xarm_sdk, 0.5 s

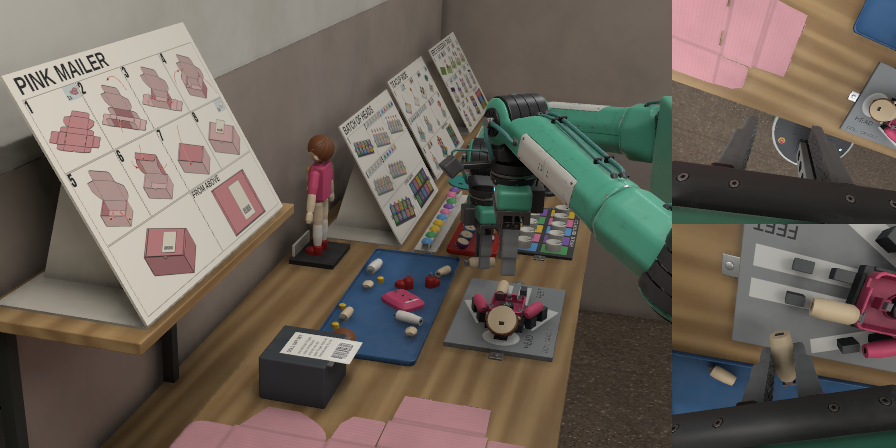R 449 -137 80, 0 0 -100, -22 98 0, 20. L 436 295 256, -1 0 -100, 1 -100 0, 54. Base. Camera 538 1589 773, 11 -93 -34, -99 -12 1
right.set_servo_cartesian([449.2, -136.8, 79.7, -180.0, -0.2, -167.5])
right.set_gripper_position(154)
left.set_servo_cartesian([436.1, 294.5, 256.4, 179.9, 0.3, 0.6])
left.set_gripper_position(414)
base.move(0.0, 0.0, 0.0)

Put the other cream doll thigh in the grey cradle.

right.set_servo_cartesian([389.8, -89.1, 89.8, -180.3, -0.3, -113.8])
right.set_gripper_position(0)
left.set_servo_cartesian([435.9, 294.5, 256.2, 179.9, 0.3, 0.6])
